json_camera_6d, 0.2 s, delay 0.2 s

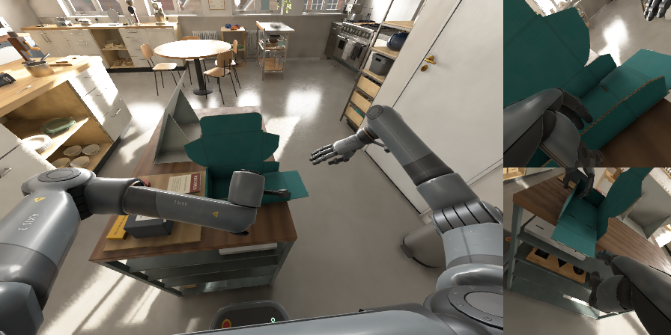R 355 -8 695, 7 70 71, -99 -6 16, 49, tips 28 82 94, 33 142 96, 6 153 101, -22 144 97. L -4 102 580, 0 70 72, 10 71 -69, 44, tips 17 -17 124, 26 -77 124, 6 -77 124, -15 -77 121. Base. Camera 1411, 0 -69 -72
{"right": {"position": [0.355, -0.008, 0.695], "rotation": [-0.151, 0.709, -0.689, -0.986, -0.056, 0.158], "gripper": 0.049, "thumb": [0.028, 0.082, 0.094], "index": [0.033, 0.142, 0.096], "middle": [0.006, 0.153, 0.101], "ring": [-0.022, 0.144, 0.097]}, "left": {"position": [-0.004, 0.102, 0.580], "rotation": [0.995, -0.071, 0.070, 0.100, 0.714, -0.693], "gripper": 0.044, "thumb": [0.017, -0.017, 0.124], "index": [0.026, -0.077, 0.124], "middle": [0.006, -0.077, 0.124], "ring": [-0.015, -0.077, 0.121]}, "base": [0.000, 0.000, 0.000]}

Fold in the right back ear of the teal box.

{"right": {"position": [0.355, -0.008, 0.695], "rotation": [-0.151, 0.709, -0.688, -0.986, -0.056, 0.158], "gripper": 0.049, "thumb": [0.028, 0.082, 0.093], "index": [0.034, 0.142, 0.096], "middle": [0.006, 0.152, 0.102], "ring": [-0.022, 0.144, 0.097]}, "left": {"position": [-0.013, 0.068, 0.554], "rotation": [0.999, -0.025, 0.027, 0.037, 0.715, -0.698], "gripper": 0.044, "thumb": [0.017, -0.016, 0.124], "index": [0.027, -0.076, 0.124], "middle": [0.006, -0.077, 0.124], "ring": [-0.015, -0.078, 0.121]}, "base": [0.000, 0.000, 0.000]}
